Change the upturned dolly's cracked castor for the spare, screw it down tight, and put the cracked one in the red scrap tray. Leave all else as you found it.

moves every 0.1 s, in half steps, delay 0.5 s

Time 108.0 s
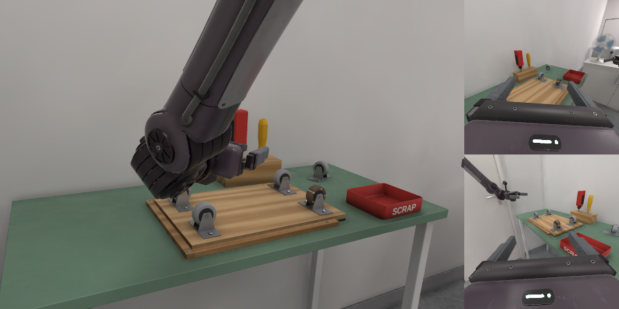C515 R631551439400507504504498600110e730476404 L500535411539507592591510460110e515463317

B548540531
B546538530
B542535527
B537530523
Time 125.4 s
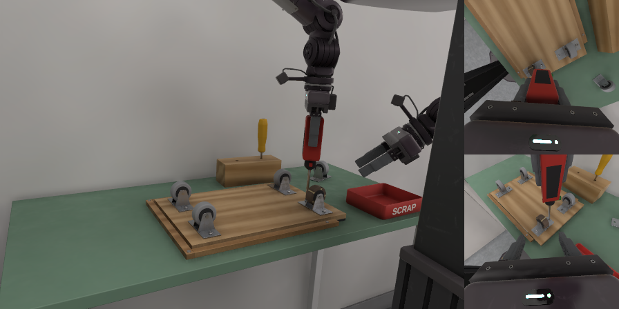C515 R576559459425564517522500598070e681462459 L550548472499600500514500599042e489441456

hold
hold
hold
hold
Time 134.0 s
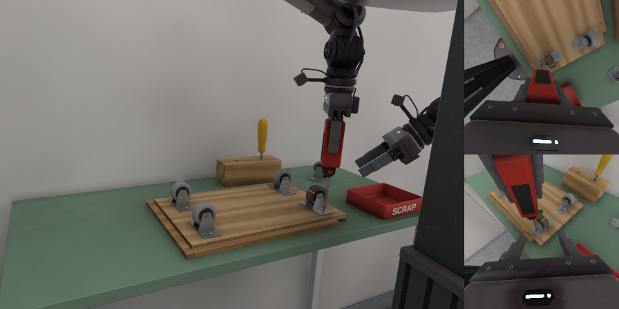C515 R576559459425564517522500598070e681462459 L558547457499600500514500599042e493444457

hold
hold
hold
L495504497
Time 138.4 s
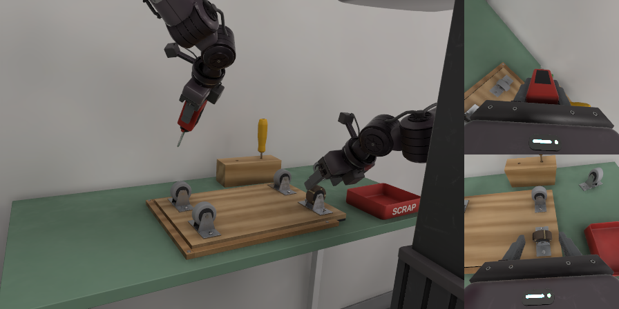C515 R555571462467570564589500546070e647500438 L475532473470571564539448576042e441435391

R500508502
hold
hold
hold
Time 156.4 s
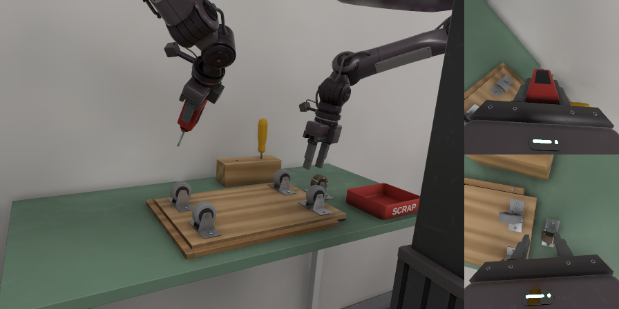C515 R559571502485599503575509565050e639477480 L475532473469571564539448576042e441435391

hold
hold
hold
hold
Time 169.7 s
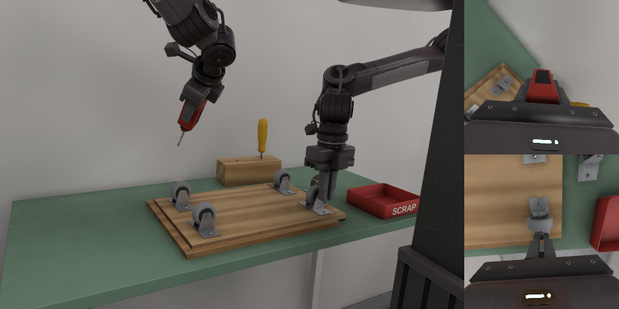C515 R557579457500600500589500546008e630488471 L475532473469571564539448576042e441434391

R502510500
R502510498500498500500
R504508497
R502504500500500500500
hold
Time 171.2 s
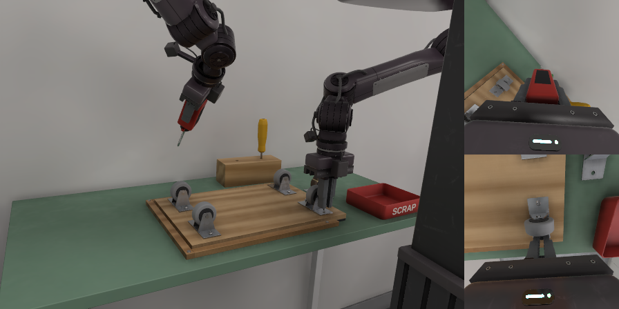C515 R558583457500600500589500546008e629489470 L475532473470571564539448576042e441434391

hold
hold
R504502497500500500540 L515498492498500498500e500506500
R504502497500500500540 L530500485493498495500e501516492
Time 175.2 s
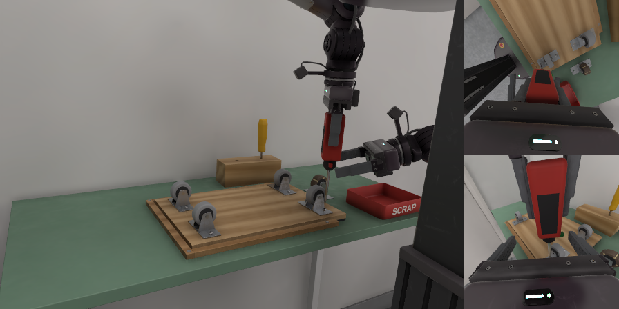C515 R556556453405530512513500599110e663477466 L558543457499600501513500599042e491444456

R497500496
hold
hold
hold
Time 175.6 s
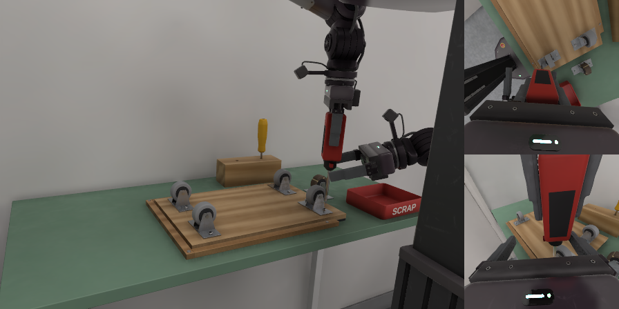C515 R554557450405530513513500599110e662479465 L558543457499600500513500599042e491445456

L497498496
R497500496 L495500497
hold
hold
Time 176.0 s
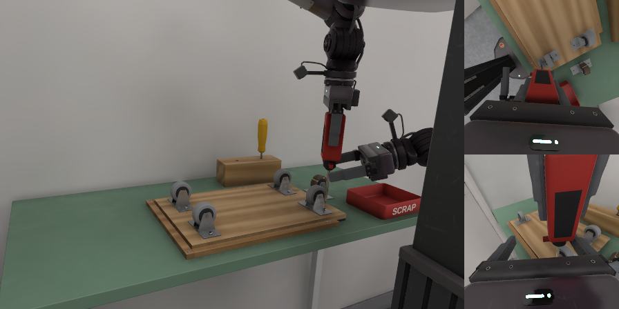C515 R554557449405530513513500599110e662479465 L558543457499600501513500599042e491445456

hold
R505498507
R513496518
R533488517
R556482512
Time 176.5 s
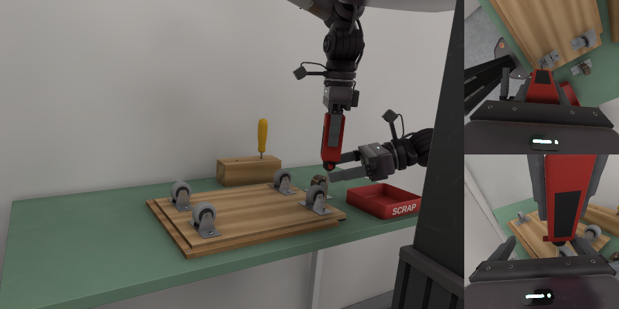C515 R554557449405530512513500599110e661479465 L557544457499600501513500599042e491445456

R569478504502500498500
R575478499501500492500
R571482500497500482500
R561486501496500474500
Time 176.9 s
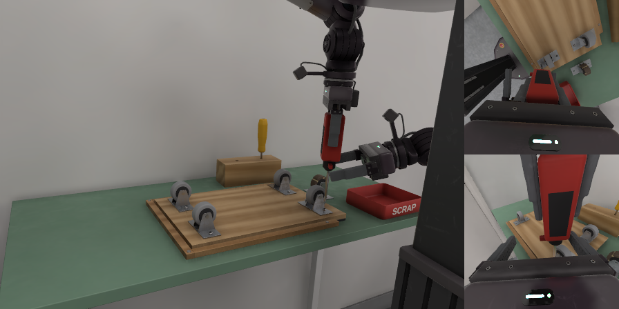C515 R555557451405530512513500599110e663478465 L557544457499600501513499599042e491445456

R543492502496500476500
R524496500498500484500
R510498499499500492500
hold
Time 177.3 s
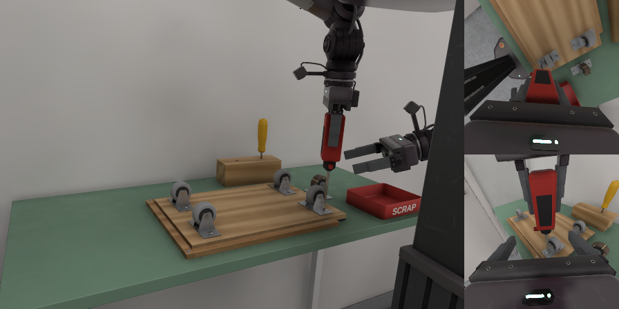C515 R570553453406533513513500599110e673468465 L558544457499600501513499599042e491445456

hold
hold
hold
hold
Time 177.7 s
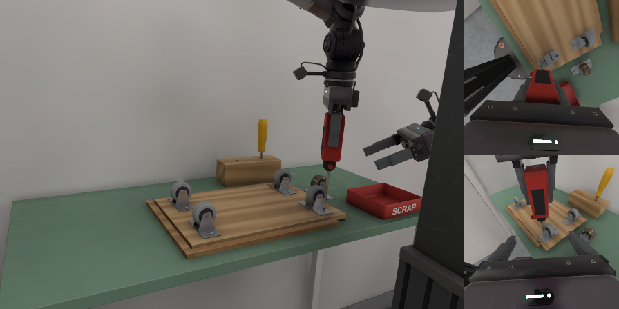C515 R580551454413548512513500599110e680456464 L557544457499600501513499599042e491445456

R498498498
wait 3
L500502498
L500508498
L499506496
L499502496
hold
hold
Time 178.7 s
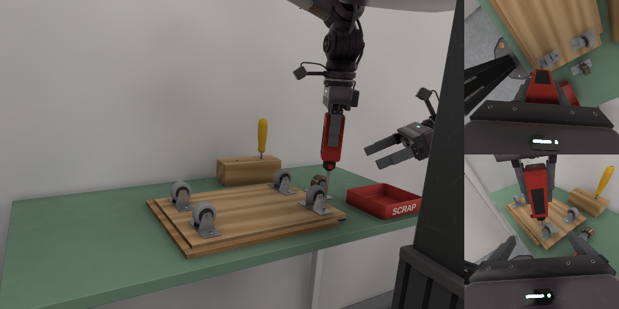C515 R580551454413549512513500599110e681456463 L557544457499600501513499599042e491445456

hold
L497504496
L497512496
L497516496
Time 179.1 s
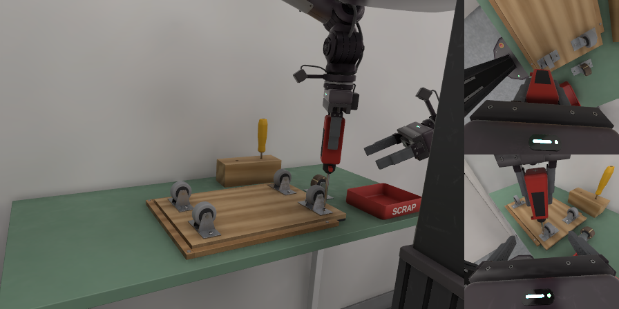C515 R580551454413549512513500599110e681456463 L558545457499600501513499599042e491446456

L500516498
L498518498
hold
L498518498500500498500
hold
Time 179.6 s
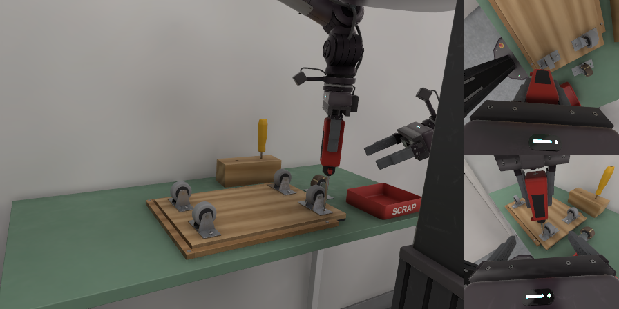C515 R580551454413549512513500599110e681456463 L557547457499600501513500599042e491447455

L497518496
hold
L497518496
L497518496
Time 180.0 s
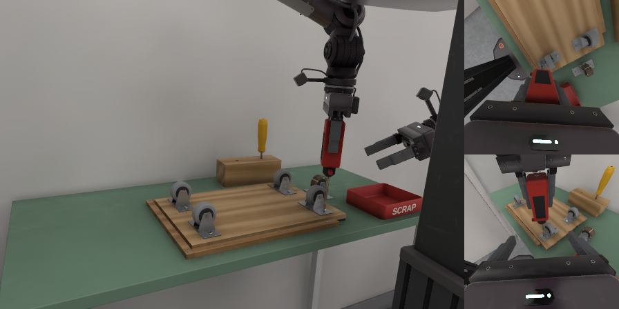C515 R580551453413549512513500599110e681456463 L558547457499600501513500599042e492447455

hold
L497518496
hold
L497518496
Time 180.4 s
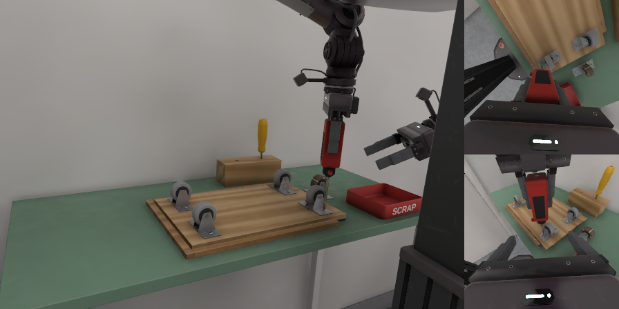C515 R580551454413549512513500599110e681456464 L558547457499600500514500599042e492447455

hold
L497518496
hold
L497518496
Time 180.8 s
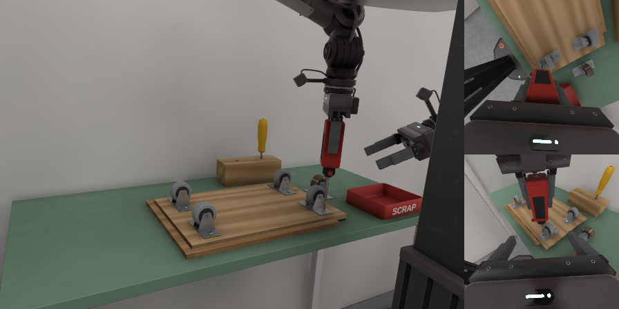C515 R580551454413549512513500599110e681456463 L558548457499600500514500599042e492447455

hold
L497518496
hold
L497518496
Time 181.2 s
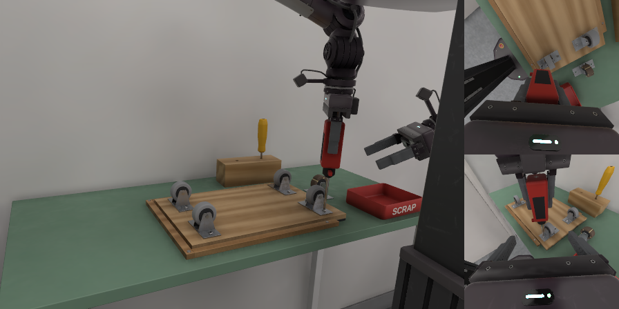C515 R580551454413549512513500599110e681456463 L558548457499600500514500599042e492447455

hold
L497518496
hold
hold
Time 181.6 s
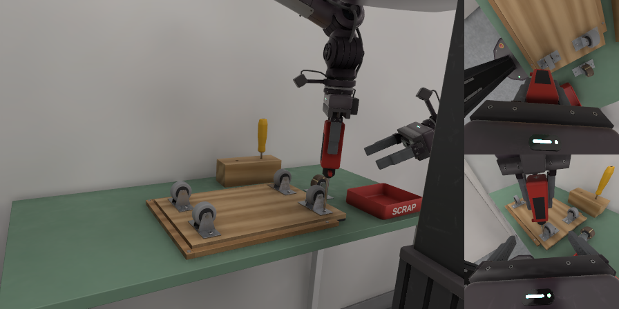C515 R580551454413549512513500599110e681456463 L558548457499600500514500599042e492447455

hold
hold
hold
hold
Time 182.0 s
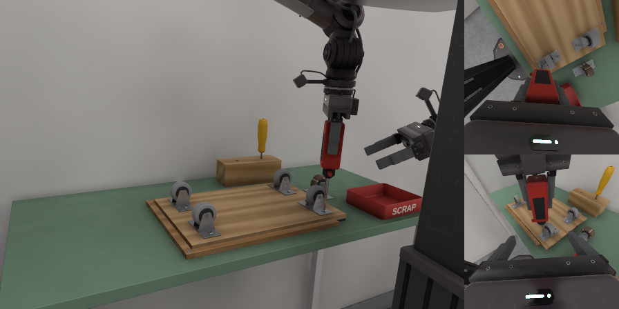C515 R580551454413549512513500599110e681456463 L558548457499600500514500599042e492447455

hold
L497514496500498498500
L497510496500492498500
L497504496500488500500
L495494495500488500500
L488478490502492500500
L476466485
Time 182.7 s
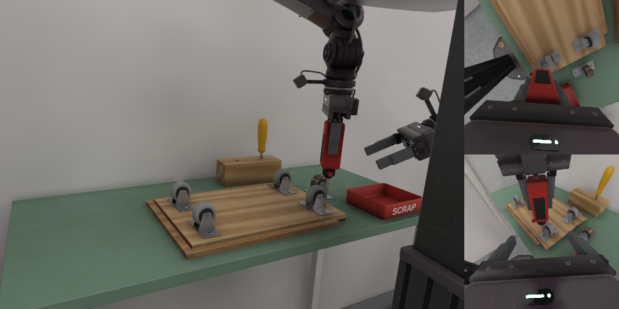C515 R580551454413549512513500599110e681456463 L558548457499600500512500599042e492448455

L454472489500500500500
L435486500
R497500496 L440496529
L462498558e483478494
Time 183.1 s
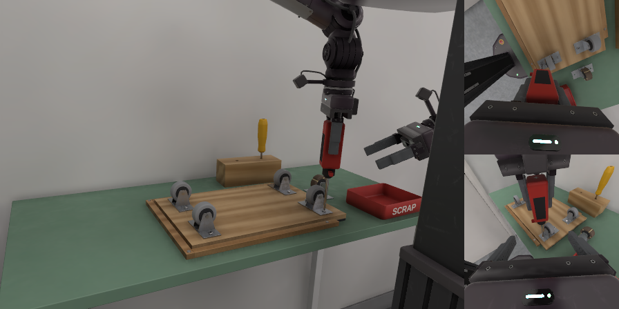C515 R580551454413549512513500599110e681456463 L557548457499600500504500600042e491448455

L496498567
L525500561
L534500539
L529498518
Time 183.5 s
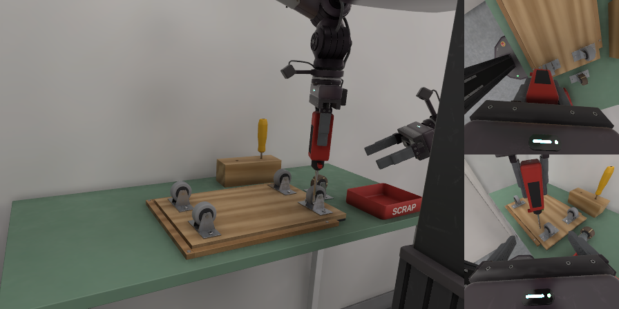C515 R580550454413549512513500599110e681456463 L548543455499600500503500600042e481444451

L515498504
hold
hold
hold
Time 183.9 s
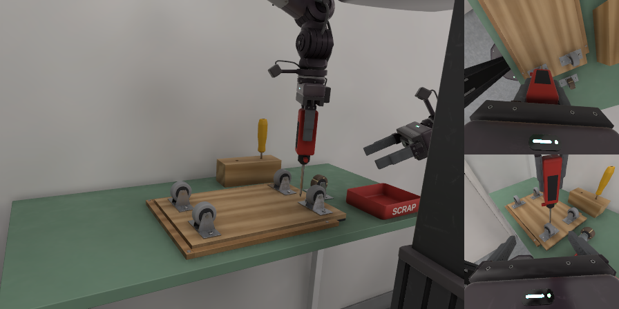C515 R580550454414549512513500599110e681456463 L546543469500600500503500600042e482442452

L500504498
L502508498
L500506498
L498502498
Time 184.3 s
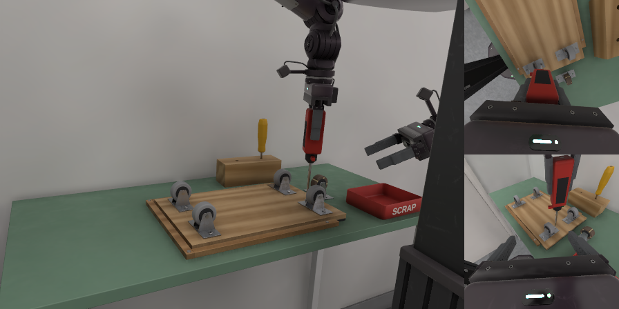C515 R580550454413549512513500599110e681456463 L550544472499600500503500600042e486443454

hold
L497498496
hold
hold
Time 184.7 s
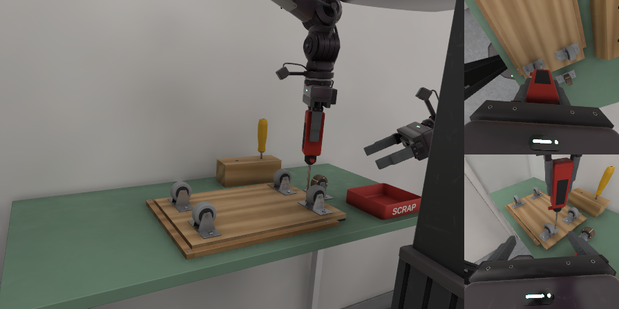C515 R580551454413549512513500599110e681456463 L550545472499600500503500600042e486443454

L499504496
L499512496
L497516496
L498516498
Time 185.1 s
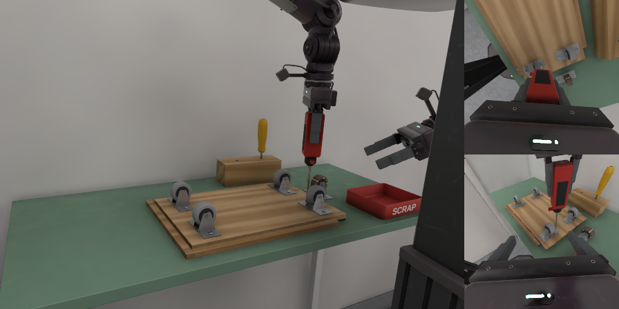C515 R580551454414549512513500599110e681456463 L550545472499600500503500600042e486444454

L498518498
hold
hold
L497518496
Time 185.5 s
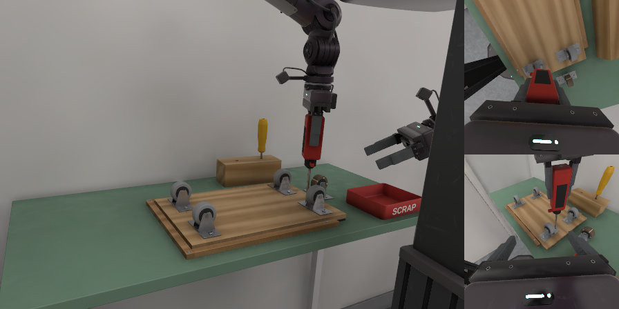C515 R580550454413549512513500599110e681456463 L550547472499600500503500600042e487445454

L497518496
hold
hold
L497518496
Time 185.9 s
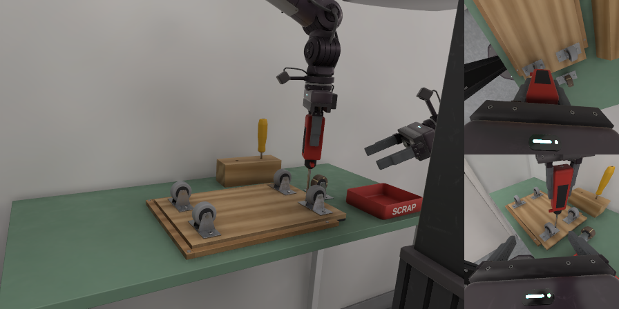C515 R580551453413549512513500599110e681456464 L550547472499600500503500600042e487445454

L497518496
hold
L497518496
hold
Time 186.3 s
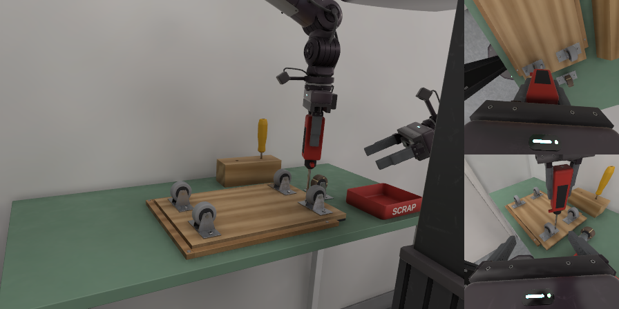C515 R580551454413549512513500599110e681456464 L550547472499600500503500600042e487445454

L497518496
hold
L497518496
hold
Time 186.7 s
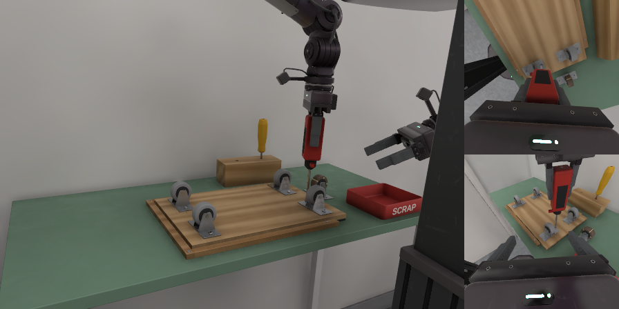C515 R580551454413549512513500599110e681456464 L550548472499600500503500600042e488445454

L497518496
hold
L497518496
hold
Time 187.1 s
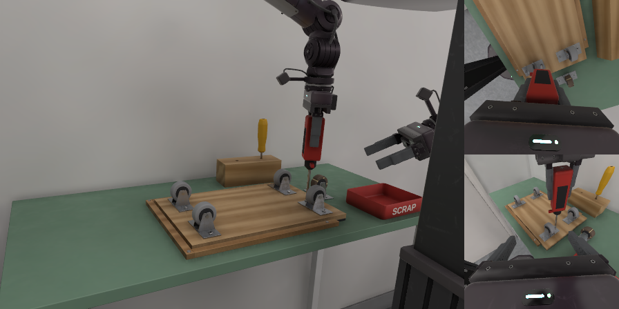C515 R580551454413549512513500599110e681456464 L550548472499600500503500600042e488445454

L497518496
hold
hold
hold
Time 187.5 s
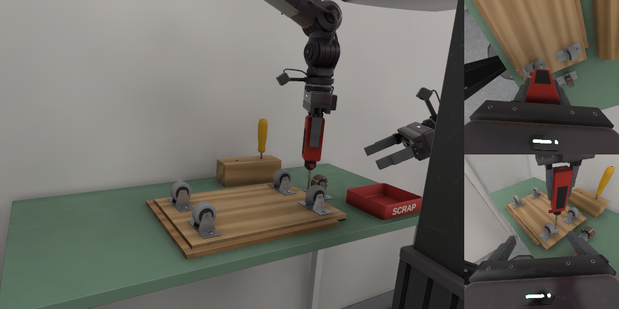C515 R580551454413549512513500599110e681456464 L550548472499600500503500600042e488445454

hold
hold
hold
hold
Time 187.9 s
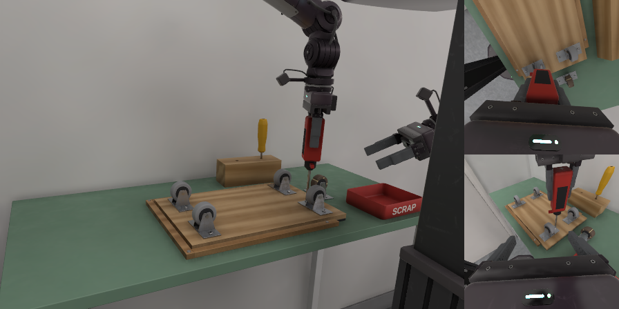C515 R580551454413549512513500599110e681456464 L550548472499600500503500600042e488445454

hold
R484500516501494504500 L497516496502500500500
R469502537501490510500 L497514496502496500500
R454502557500484514500 L495510497500492500500
R446504569501480518500 L495506497500488498500
R440504570501480518500 L495502497500488500500
R436506560500484516500 L497496496502492500500
R433510538500488512500 L497486494
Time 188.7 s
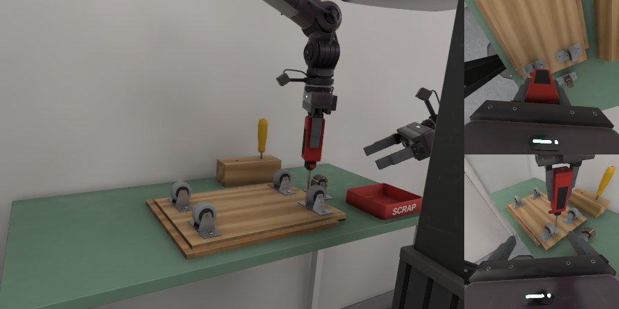C515 R579551455413548510512500599110e680456464 L550548472499600500501500600043e487446454

R429516515501494506500 L499476496
R430520502500498502500 L501474496
R435518500 L501480496
R457512508
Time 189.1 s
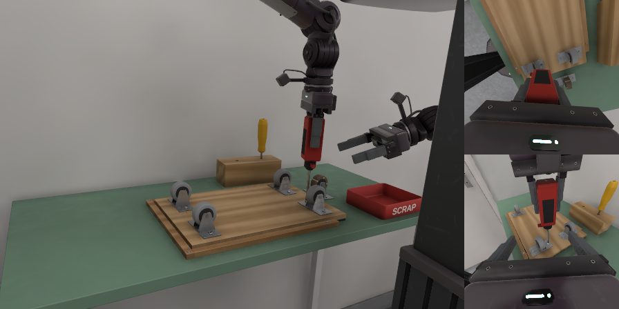C515 R568552469407536498498500600110e672461471 L550548472499600499494501600043e487446454

R479506521
R493502521
R498500514
L499496494498500500500
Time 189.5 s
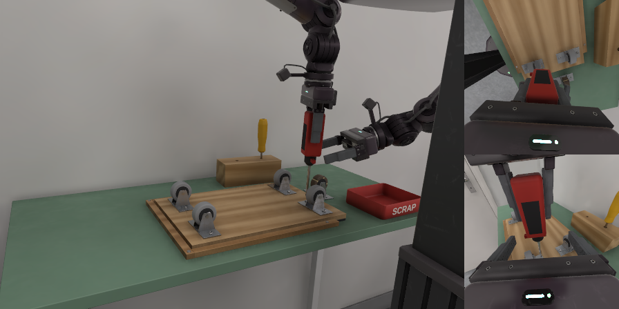C515 R552555475405530492492500600110e661469475 L550545472499600500493500600043e486445454

L499496494
hold
hold
R502498488
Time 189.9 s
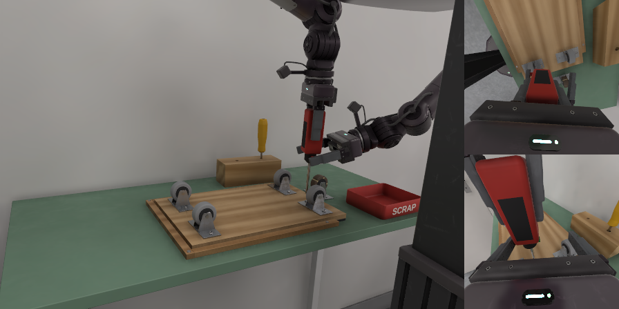C515 R546557479405530492492501600110e656472476 L550544472499600501492499600043e486444454

R509496478
R531490475
R554484480 L497496496
R565482490500506498500 L494484499502498500500
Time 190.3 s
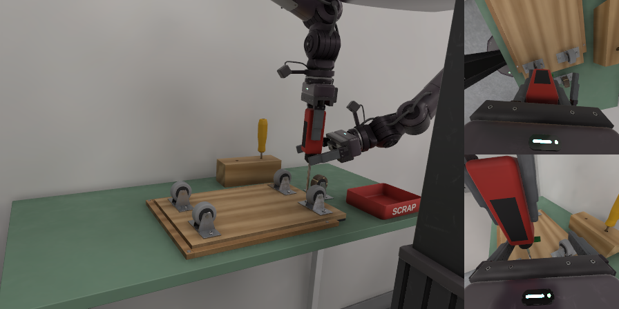C515 R546557480405530492492500600110e656472477 L550544472499600500492500600043e486444454

R567486504497514496500 L488470504504498497500e483478496
R549498515497524492500 L479456509508496497500e473468492
R526508522494532489500 L468450513510494497500
R510514525494534489500 L453452527512490496500
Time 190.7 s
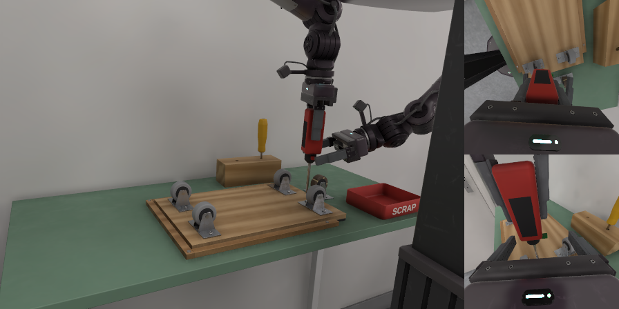C515 R551556476405530493492500600110e659471476 L550544472499600500492500600043e486444454

R504516526494534489500 L441462541512488498500
R502518524494534489500 L437476552512486498500
R502520524494536487500 L436486558510486499500
R502520524494536487500 L438492558506486499500
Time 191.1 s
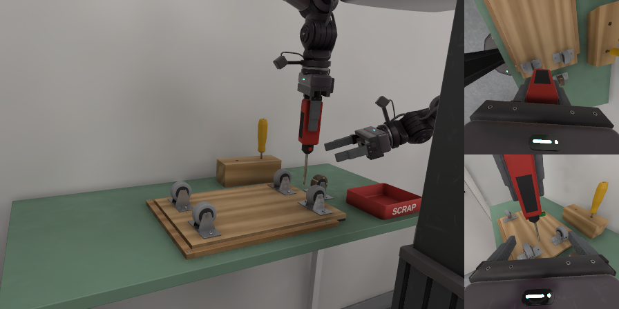C515 R564554478406535505506503600110e669465472 L547537474501600504490496599043e482440453

R504518524492534489500 L442494557504486499500e491492491
R503520522494534489500 L448498558500488500500e500490500
R503522520494536487500 L452500558496490501500
R501522520494536489500 L456502557494490501500
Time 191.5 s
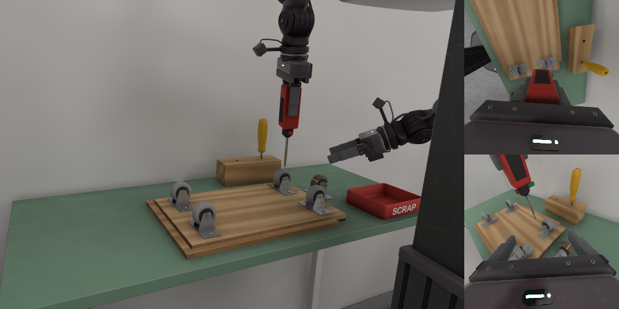C515 R565558484414544527532506594110e670467469 L534530484502599513480488597043e472435447

R501522518494534489500 L458504557492490501500
R502520516494534487500 L460504557490490499500
R502520516494534487500 L462502554490492499500
R502520512494532489500e467530499 L465502550492492501500
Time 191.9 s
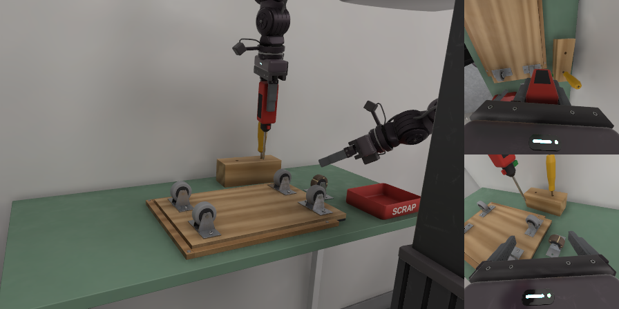C515 R565563490428553545557506582110e668472467 L522530497501599513471487595043e468433444

R501518510495528491500 L468502543492492501500
R501514506497522492500 L474502532494494501500
R500510502497516494500 L483498523498496500500
L491498509
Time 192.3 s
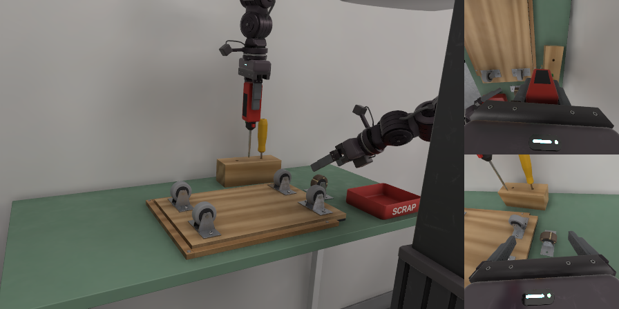C515 R566568495448561559577504564110e663478465 L512531511500600506464495593043e474434448

hold
R502498498
hold
hold
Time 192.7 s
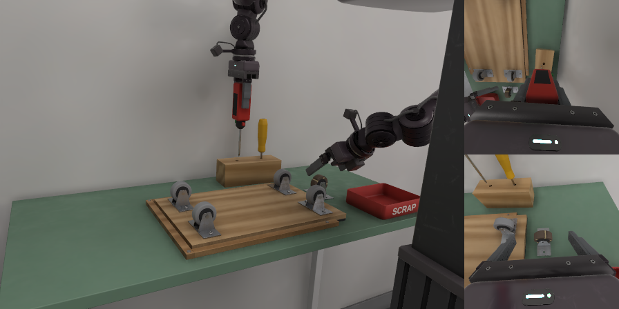C515 R566572497464566565588500548110e656484464 L506533520500600500460500591043e483436454

hold
R500498500
R500498500
hold
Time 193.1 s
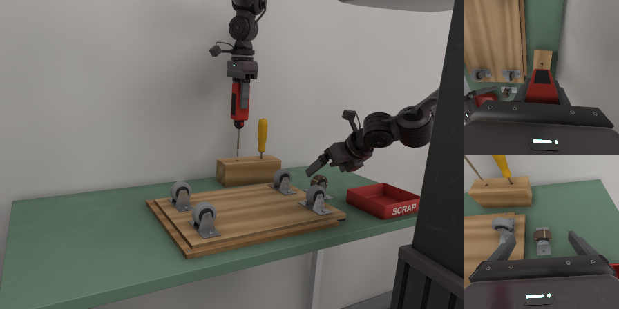C515 R566572497466567566589500546110e655485463 L506533521499600500459499591043e485436455

hold
R496508503500500500461 L498504498498500500500
R495518509 L496518501
R492528511 L498542500
R490532516 L498560498
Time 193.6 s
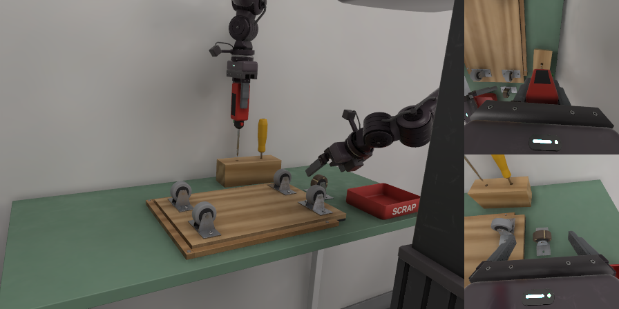C515 R566572497466567566589500546110e655485463 L506533521499600500459500591043e485436455

R488534516 L499566496
R488534516 L499560496
R492528511 L499540494502500500500
R495518507 L501518496
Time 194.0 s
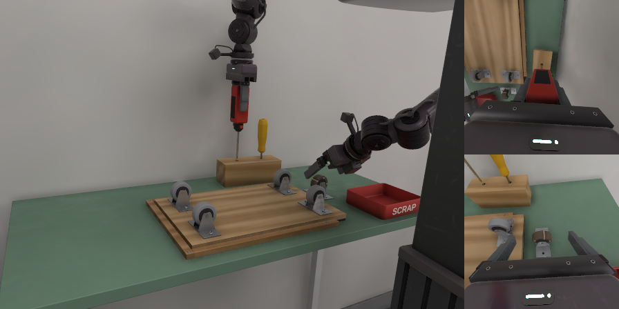C515 R566575499466567566589500546110e654486463 L505536522499600499459500591043e487438455

L499504496
hold
hold
hold
